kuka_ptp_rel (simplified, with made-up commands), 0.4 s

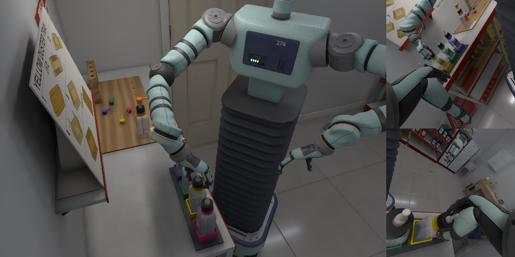R joints 64 29 -56 61 122 -81 -39, 526 -49 173, 0 0 -100, -8 100 0, 41, tips 13 12 105, 18 66 106, 3 66 105. L joints 66 85 -91 131 78 -30 14, 338 211 182, 0 0 -100, -50 87 0, 81, tips 13 10 103, 18 -89 104, 3 -90 105. Torso joints 401. Base. Camera 1042 192 879, -68 -34 -65, -46 89 1

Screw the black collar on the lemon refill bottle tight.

R: PTP_REL {A1 0.32, A2 -0.32, A3 -0.01, A4 -0.71, A5 0.62, A6 -0.94, A7 -0.61}
R: GRIP(40.9)
L: PTP_REL {A1 0.02, A2 0.00, A3 -0.05, A4 -0.10, A5 0.18, A6 0.08, A7 -0.24}
